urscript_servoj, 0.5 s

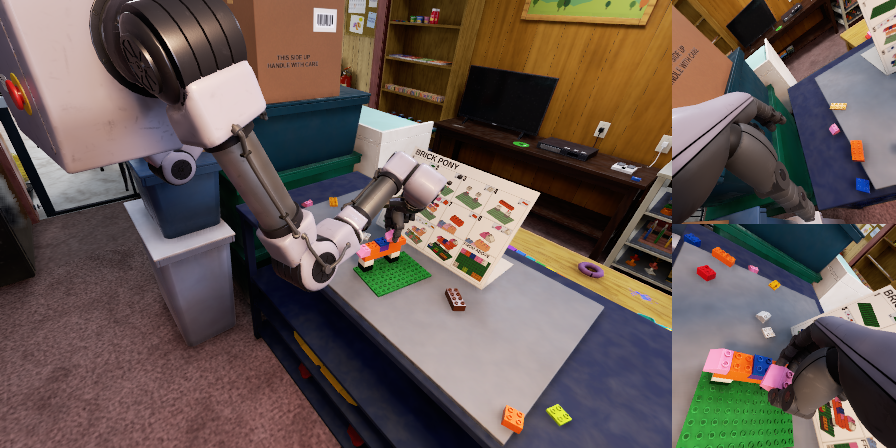R joints 15 11 96 37 -84 -42, 526 -260 146, 0 -1 -100, 68 73 -1, 25, tips 15 26 124, 22 67 125, 5 66 125, -12 42 56, -28 40 51. L joints 20 1 131 2 -114 1, 470 275 352, 0 0 -100, -100 0 0, 96, tips 15 12 123, 26 -105 124, 5 -106 125, -16 -106 122, -40 -102 103. Torso joints 700. Base. Camera -163 -605 642, 66 52 -53, 65 -76 5
servoj([0.2609, 0.1946, 1.6763, 0.6440, -1.4676, -0.7404]) # right
rq_move(188) # right
set_thumb([0.015, 0.026, 0.124]) # right
set_index([0.022, 0.067, 0.125]) # right
set_middle([0.005, 0.066, 0.125]) # right
set_ring([-0.012, 0.042, 0.056]) # right
set_little([-0.028, 0.040, 0.051]) # right
servoj([0.3567, 0.0255, 2.2802, 0.0263, -1.9902, 0.0178]) # left
rq_move(0) # left
set_thumb([0.015, 0.012, 0.123]) # left
set_index([0.026, -0.105, 0.124]) # left
set_middle([0.005, -0.106, 0.125]) # left
set_ring([-0.016, -0.106, 0.122]) # left
set_little([-0.040, -0.102, 0.103]) # left
set_torso([0.700])
set_base([0.000, 0.000, 0.0000])

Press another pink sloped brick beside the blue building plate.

servoj([0.4711, 0.1583, 1.3975, 0.7356, -1.6024, -1.1057]) # right
rq_move(227) # right
set_thumb([0.019, 0.060, 0.110]) # right
set_index([0.021, 0.049, 0.119]) # right
set_middle([0.005, 0.049, 0.118]) # right
set_ring([-0.012, 0.043, 0.056]) # right
set_little([-0.028, 0.041, 0.051]) # right
servoj([0.3568, 0.0266, 2.2804, 0.0279, -1.9912, 0.0189]) # left
set_base([0.000, 0.000, 0.0002])
